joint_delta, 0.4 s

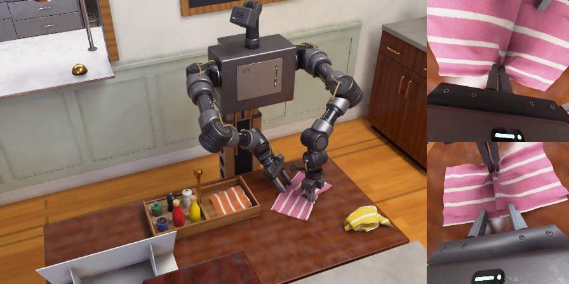R joints 84 12 -124 121 -34 -59 -41, 450 -13 19, 53 39 -76, 60 -80 1, 46. L joints 94 -1 -126 77 -55 12 25, 549 50 14, 0 0 -100, -56 83 0, 4. Torso joints 768. Base. Camera 1726 -731 1272, -78 25 -57, 33 94 -4

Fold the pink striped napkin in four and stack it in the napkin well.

R493502497492516502482500 L497499498495501502498502 B500500500
